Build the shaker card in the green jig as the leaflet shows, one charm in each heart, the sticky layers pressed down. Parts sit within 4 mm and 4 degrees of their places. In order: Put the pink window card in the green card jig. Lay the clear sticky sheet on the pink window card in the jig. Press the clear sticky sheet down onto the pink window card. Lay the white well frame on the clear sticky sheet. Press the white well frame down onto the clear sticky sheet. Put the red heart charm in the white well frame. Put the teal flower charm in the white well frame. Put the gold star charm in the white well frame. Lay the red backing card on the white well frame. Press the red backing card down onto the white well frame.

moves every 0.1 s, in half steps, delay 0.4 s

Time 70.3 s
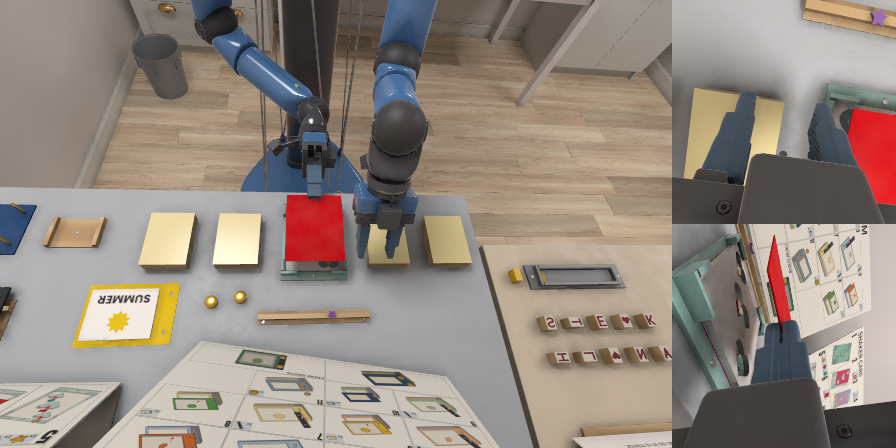C560 R502636338505501400500400499000e439619447 L530635310502591458400500494042e541608409

R500518500504498500500 L406508493
L429526496500500500500
L458544498
L480542499
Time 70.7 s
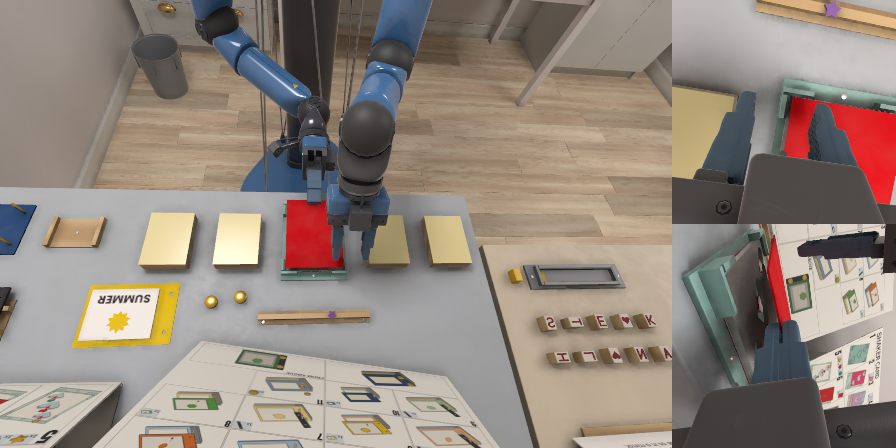C560 R502641338505510401500401490000e439619447 L514635309502591458400500494042e534605406

R502500501500500500510 L496530500
R502500501500500500509 L500514500
hold
L502506501
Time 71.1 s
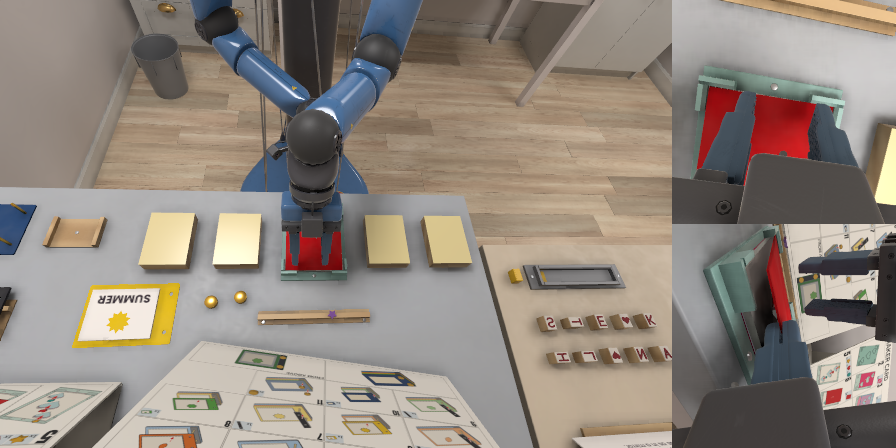C560 R502643338506512401500401488000e439619447 L500642308503591458400500494042e529604405

hold
hold
hold
hold
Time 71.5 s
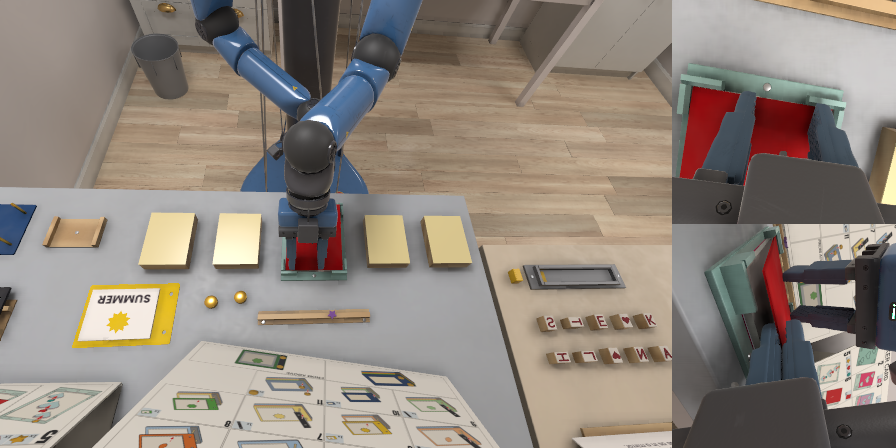C560 R502643338506512401500401488010e439619447 L500644308502591458400500494042e529604405

R497500501513502500500
R497500505527502501500
R499500520529500502500
R497498535526498503500
R485494544518498501500 L501512498
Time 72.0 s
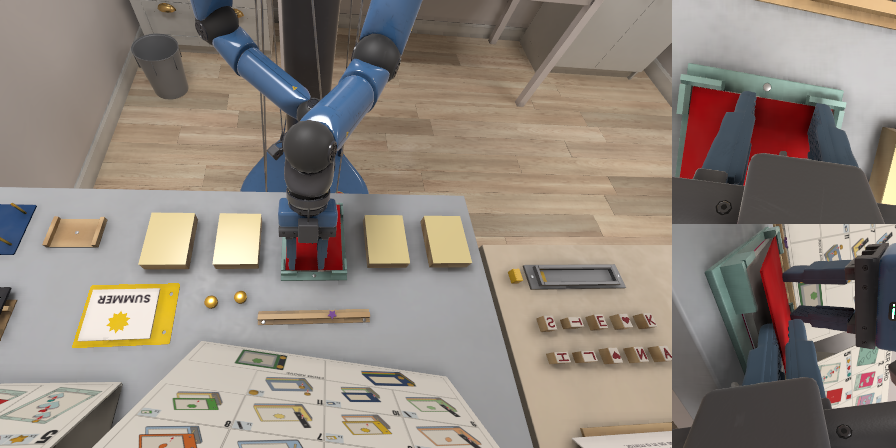C560 R502643338505513401500401487009e439619447 L500644308502591458400500494042e529604405

R467490548507500499531 L500518496
R446484537493500501500 L502520496
R426482524480500499500 L502516496
R411480518474500497500 L501502498
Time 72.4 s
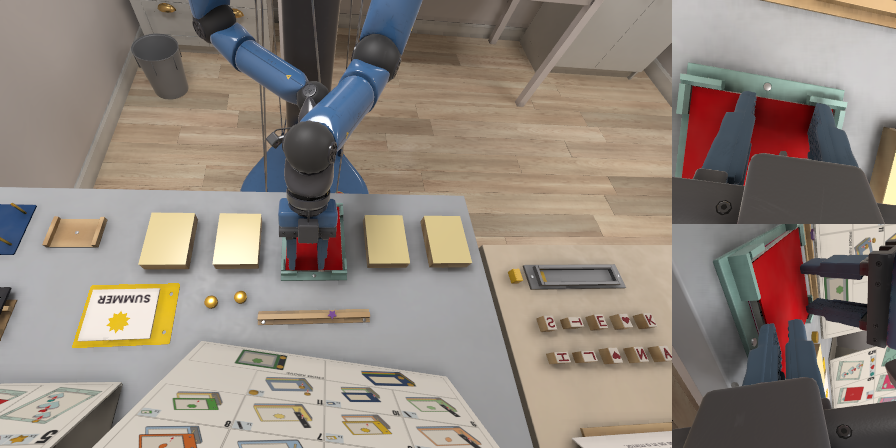C560 R501642344505533406502406467008e435619451 L500645308502591458400500494042e529604405

R405478520471502498500 L506488506
R407474525469502499500 L529486531503500499500
R412474528470500500500 L549492556503500499500
R433478523478500499500 L537502545
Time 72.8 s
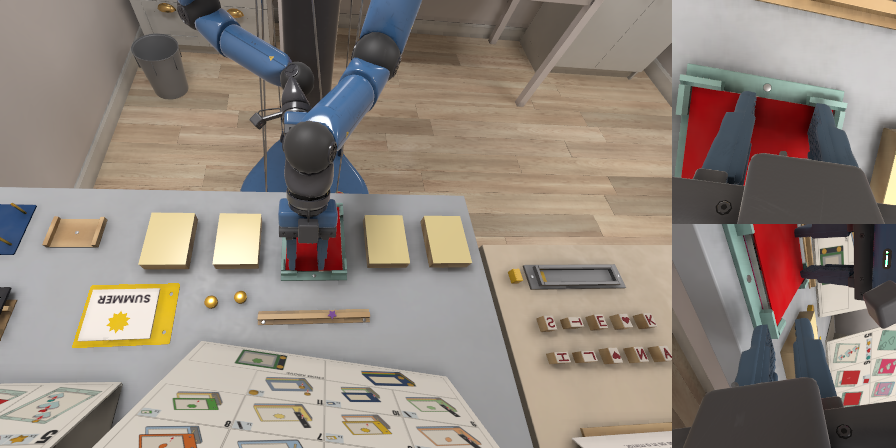C560 R487638352506525403501403475032e422615463 L500645308502591458400500494042e529604405

R457486516485500499500 L514510517
R478496507 L502520496
R492502498 L499524493
L500520496
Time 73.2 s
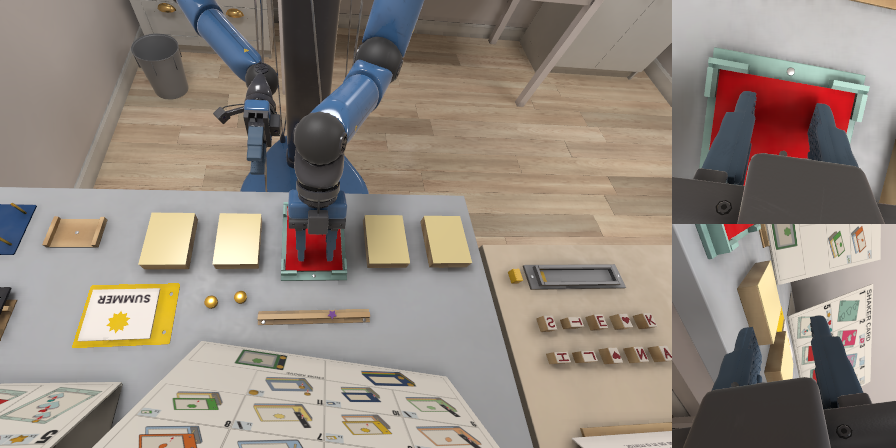C560 R467633357506505400500400495039e417610478 L506643315503591460400500494042e534609412

L500518496
L501502498
L495488504
L469486533502500501500
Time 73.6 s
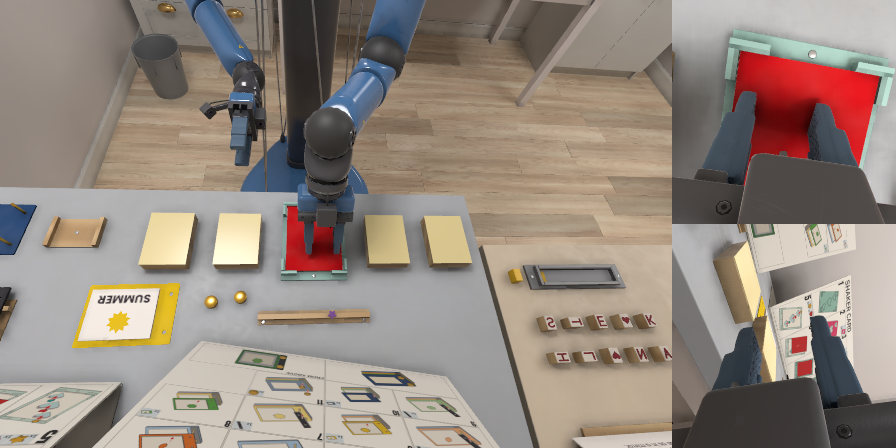C560 R463632359506500400499400500039e418608481 L507645316502591459400500494042e534609412

L445492559502500501500
L461502547
L486512517
L499520497
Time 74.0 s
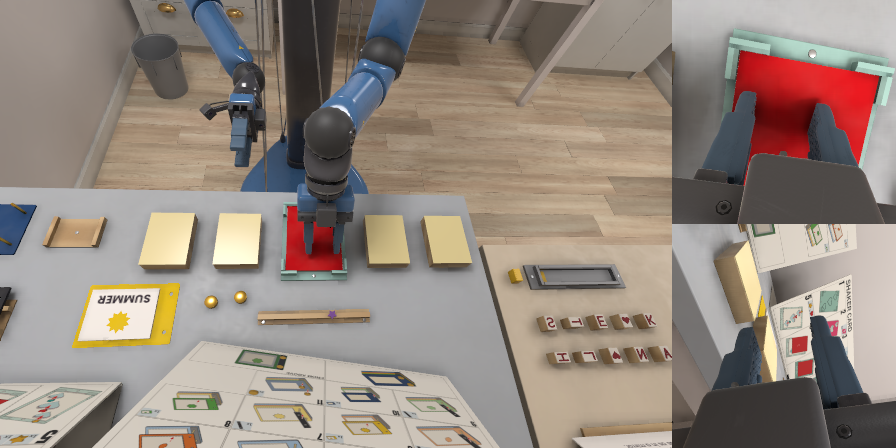C560 R463632358505500400499400500039e418609481 L506643317502592460400500494042e533610413

L502522492
L503522495
L503518495
R500502496500500500500 L503504495
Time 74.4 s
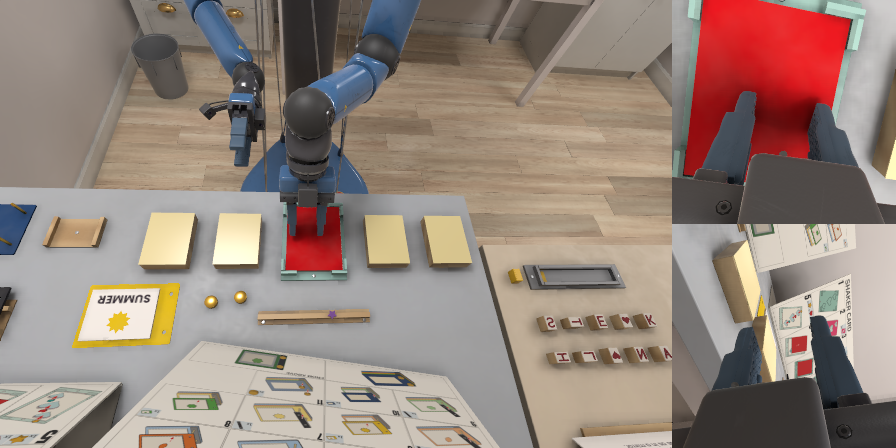C560 R463632359505500400499400500039e418609481 L499645325502592460400500494042e532611417

L508488502
L530486530503500499500
L548494555504500500500
L536504542
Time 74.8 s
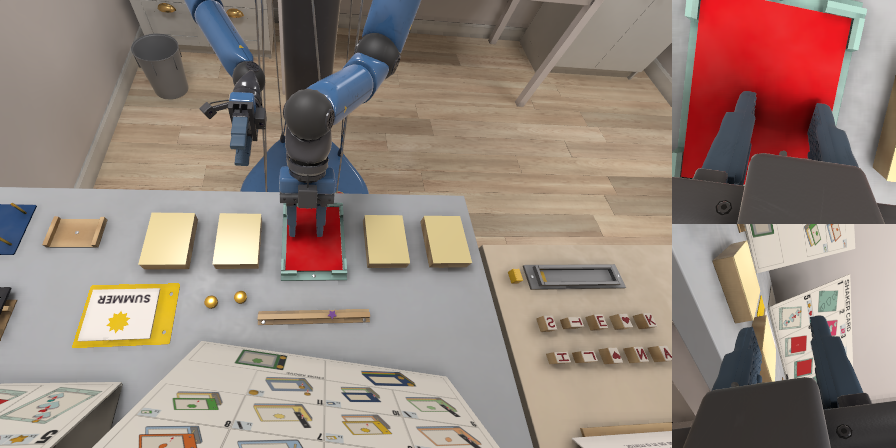C560 R463632359505500400499400500039e418609481 L499645325502592460400500494042e532611417

L512512516
L501520498
R497502496 L499522493
L500520496
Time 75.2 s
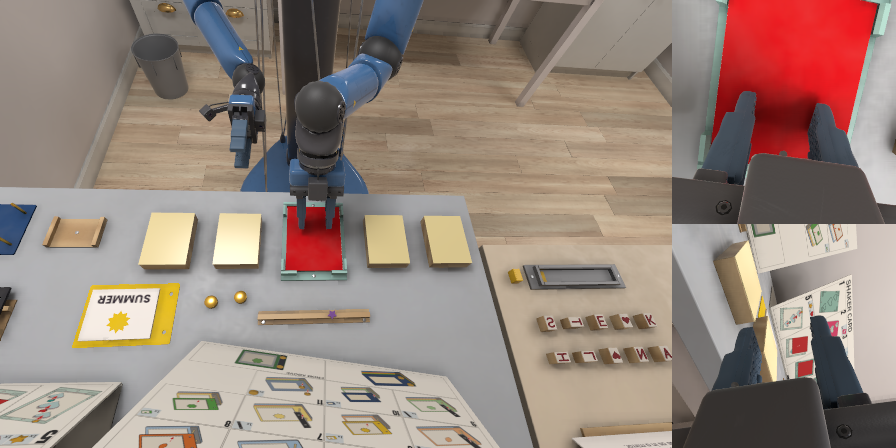C560 R463632358506500400499400500039e418609481 L506643332502593463400500494042e536614423

L500516496
L499502497
L501484498
L505462498
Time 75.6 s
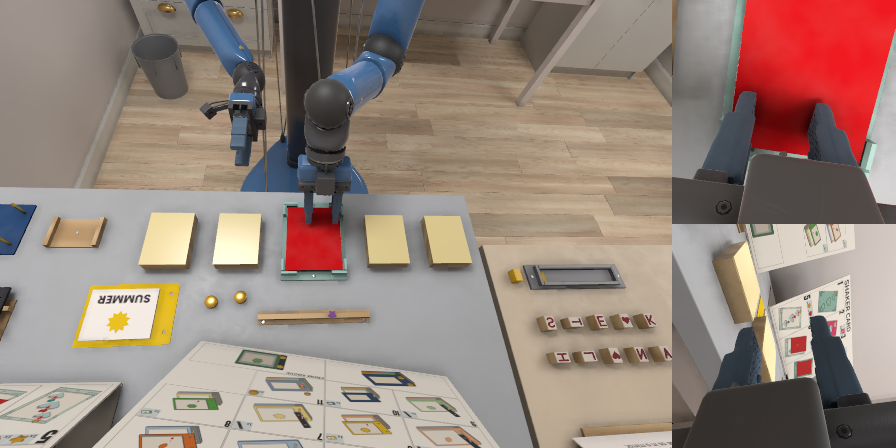C560 R463632359506499400499400501039e418609481 L506645333502593462400500494042e537614424

L518448501498500499508
L546450500
L573458496500500500500
L585464494
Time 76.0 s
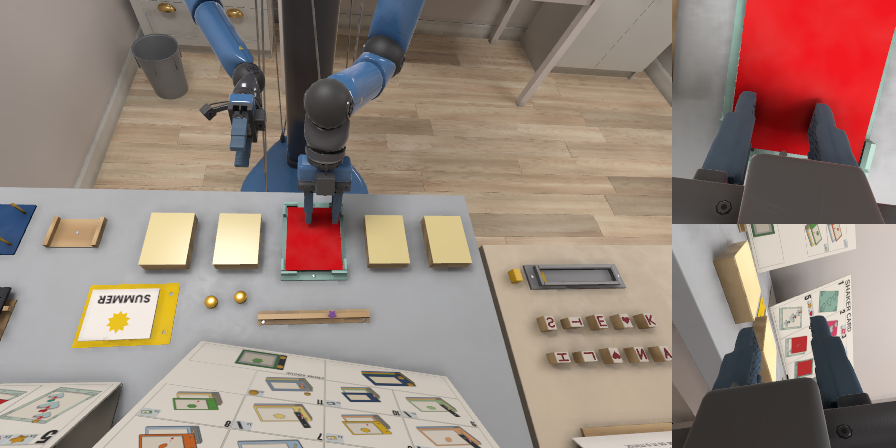C560 R463632358505500400499400500039e418609481 L506643332502593463400500495042e536614423

L588468493
L585470494
L578470494
L559476496
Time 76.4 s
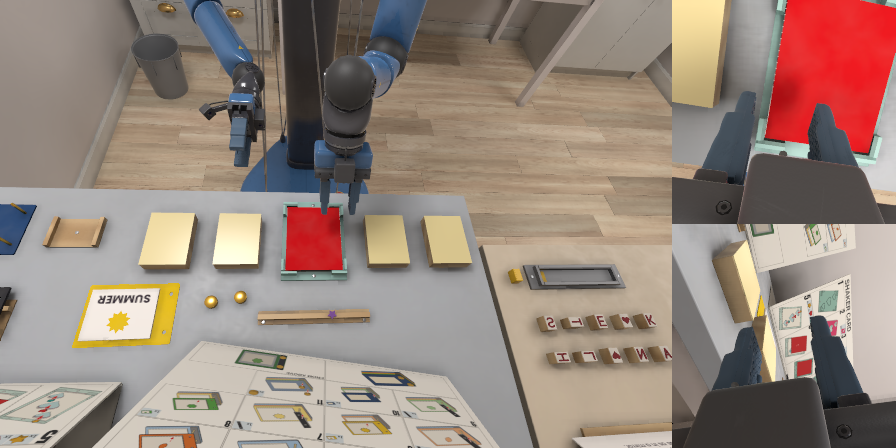C560 R463632358506500400499400500039e418609481 L518632332502593462400500495050e540614422

L539486498
L519494499
hold
L500500500
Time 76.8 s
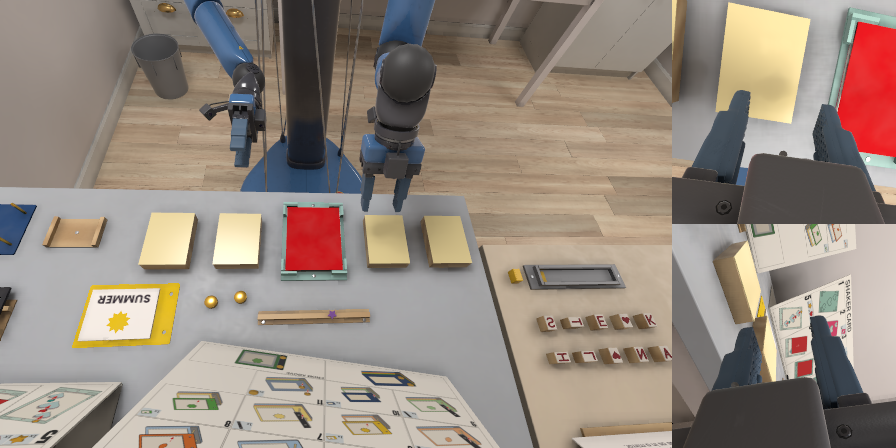C560 R463632358506500400499400500039e418609481 L536625331502593462400500495050e545613420

hold
L498500499502500501476
L485504490500500500500
L469510477
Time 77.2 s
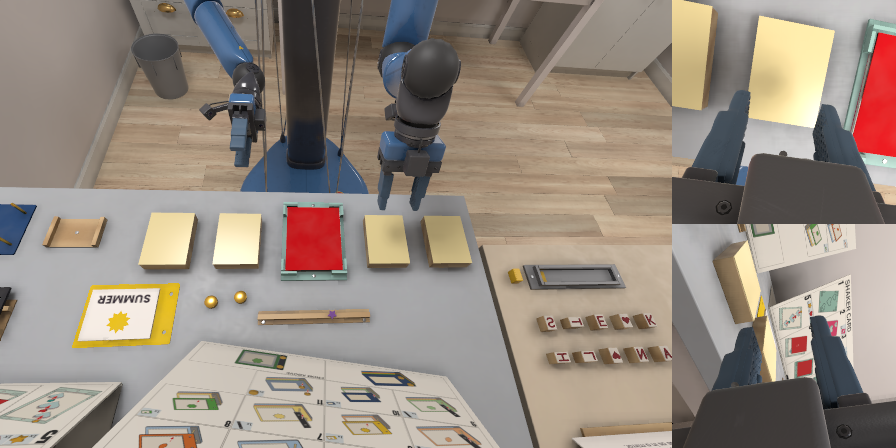C560 R463632358505500400499400500039e418609481 L540624330502593462400500495050e546613419

L451518460497500501500
L435524447
L428526443496500500500
L427526442
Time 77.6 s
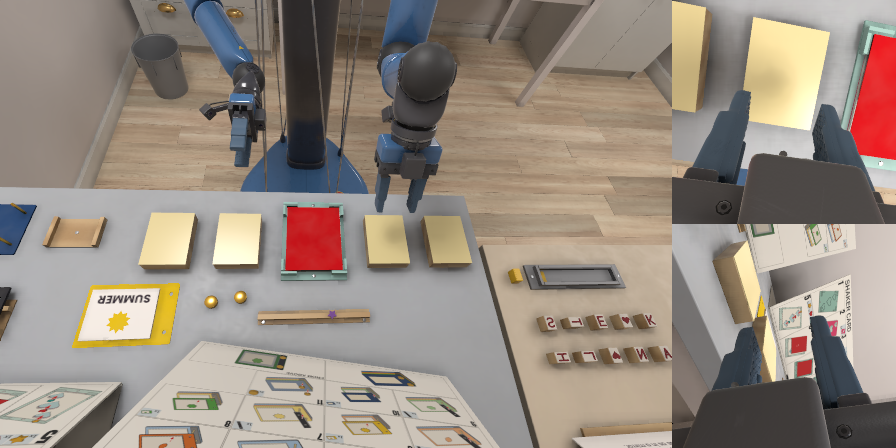C560 R463632358505500400499400500039e418609481 L537625328502593463400500495035e544613417

L427526442496500500500
L426526440495500502500
L430528444
L438532451497500501500
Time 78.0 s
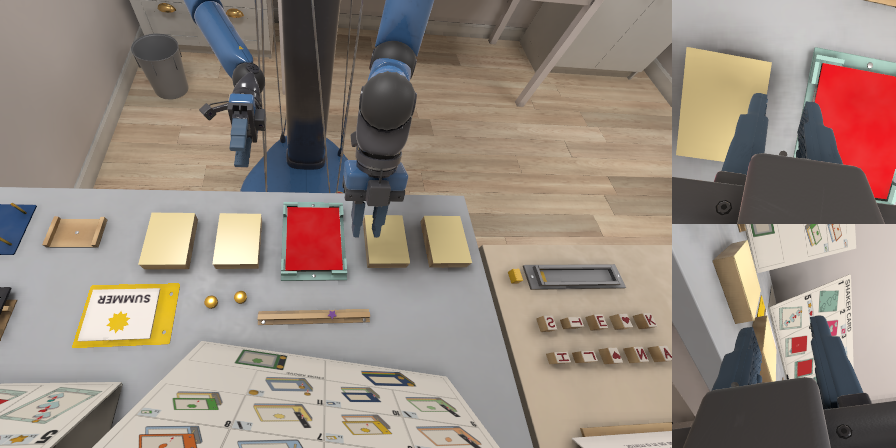C560 R463632358505500400499400500039e418609481 L522631315503592461400500494026e538609410

L460538469497500501500
L483542486497500501500
L496534500
L500520509
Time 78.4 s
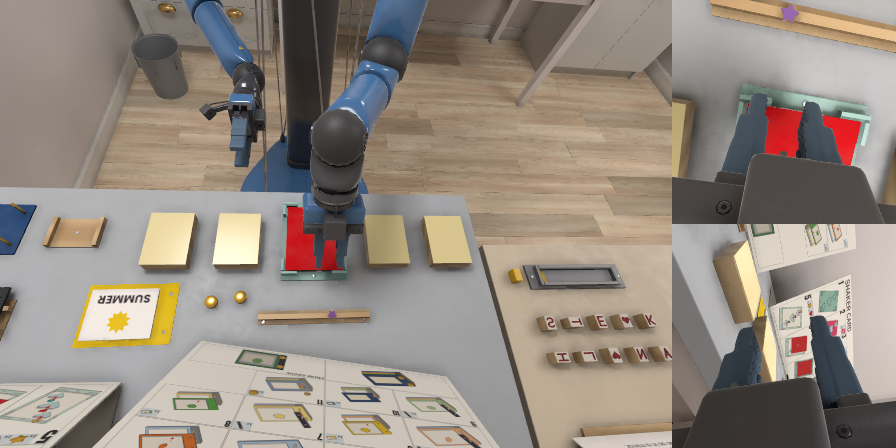C560 R463632358505500400499400500039e418609481 L506638303503591458400500494026e531602401

L499510511
L500502509
hold
hold
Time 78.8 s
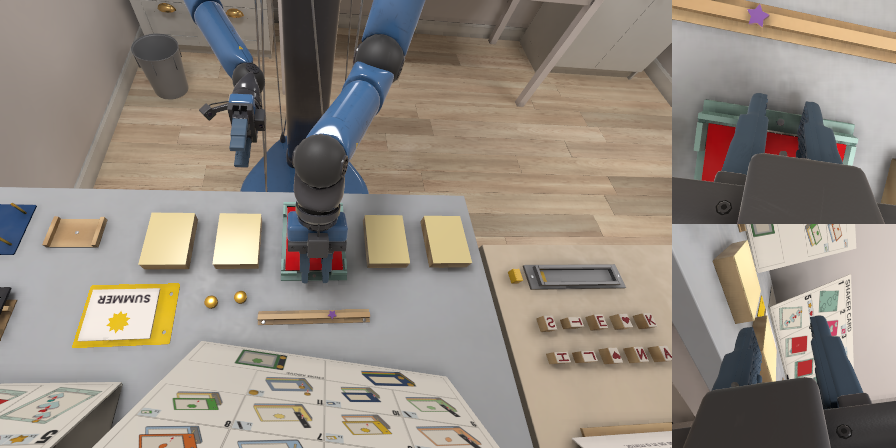C560 R463632358505500400499400500039e418609481 L504645302502591458400500494026e530602401

hold
L498490504
L494478506502500501516
L485482519
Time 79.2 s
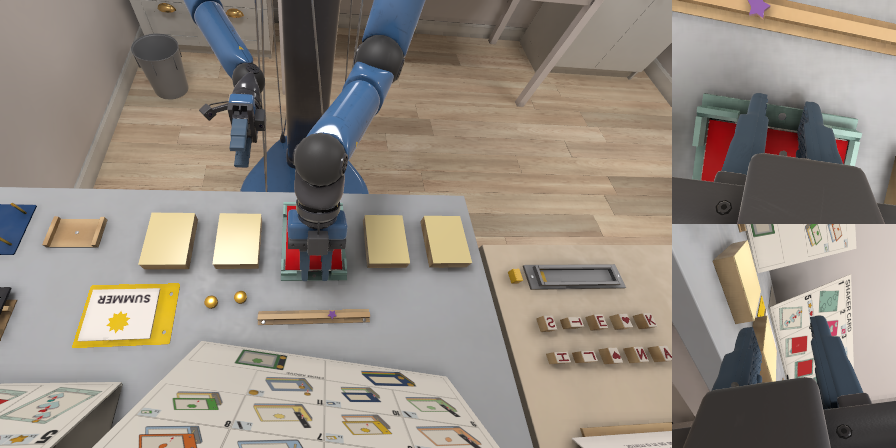C560 R463632358505500400499400500039e418609481 L504645303502590457400500494026e531603402

L478496533
L483510527
L493516510
L500520500
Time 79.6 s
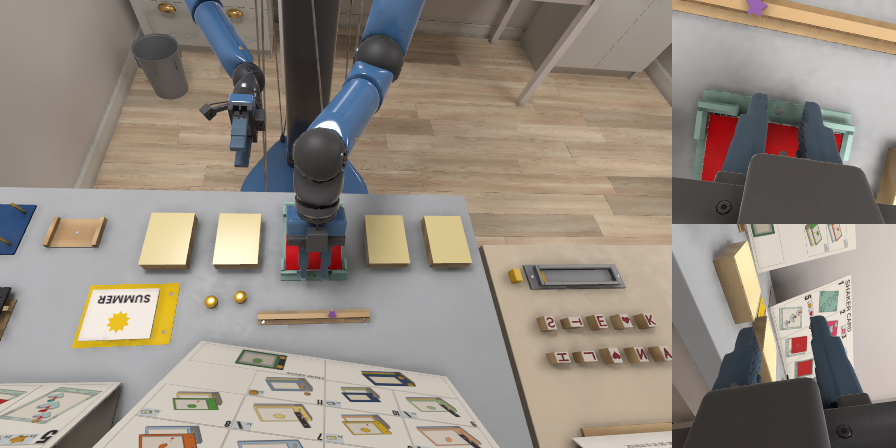C560 R463632358505500400499400500039e418609481 L502643305502590457400499494026e530603403

L499522497
L501522498
L501518498503500499500
L500504500
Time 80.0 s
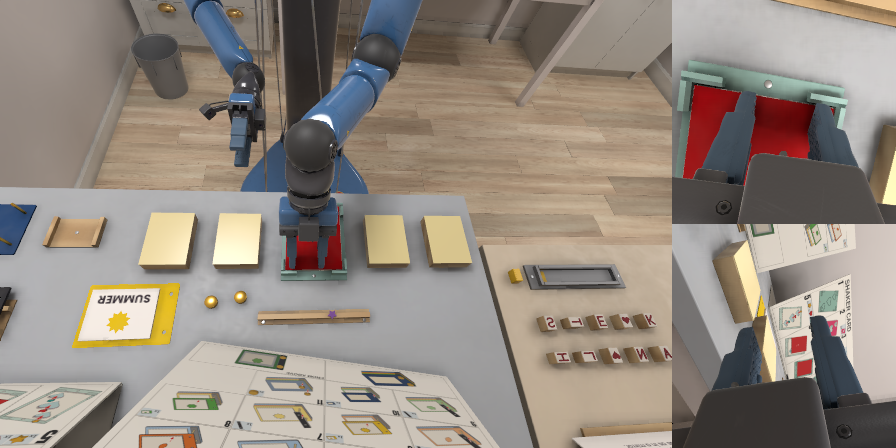C560 R463632358505500400499400500039e418609481 L500645308502590457400499494042e530605406

L505490507
L528486533502500501500
L548492555504500502500
L536504542
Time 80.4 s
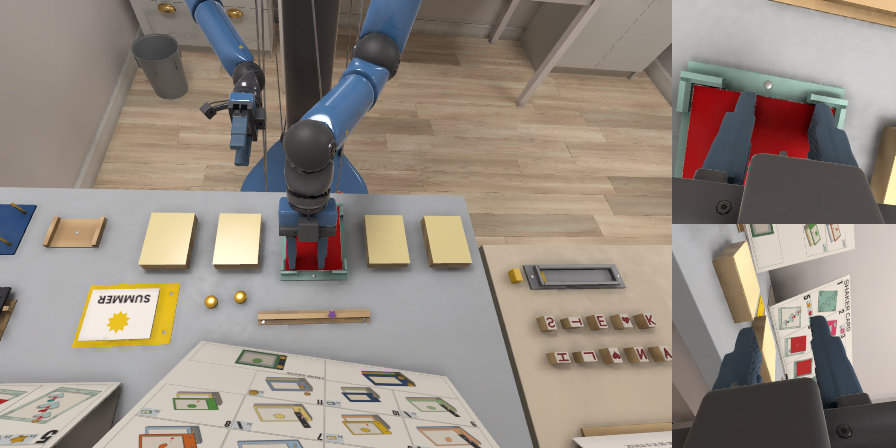C560 R463632359505500400499400500039e418609481 L500645308503591458400500494042e529604405

L515512515
L501518498
L499522493
L498522495
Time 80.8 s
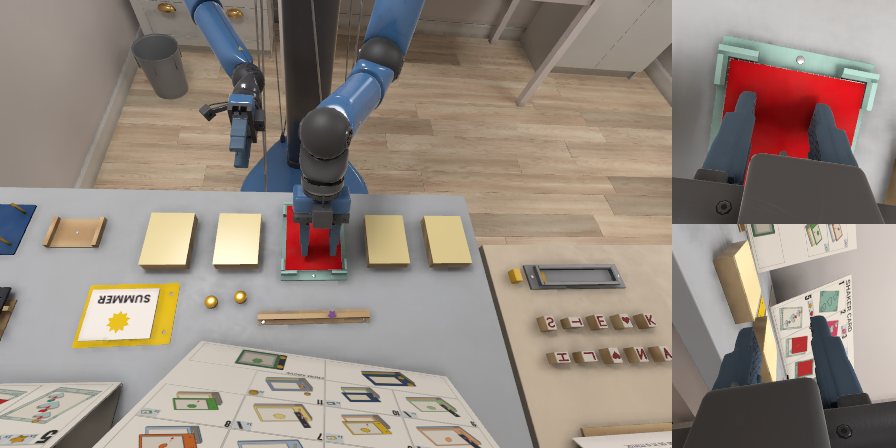C560 R463632358506499400499400500039e418609481 L507644316502591459400499494042e534609412

L500518496
L499504497
L494490506
L469488533
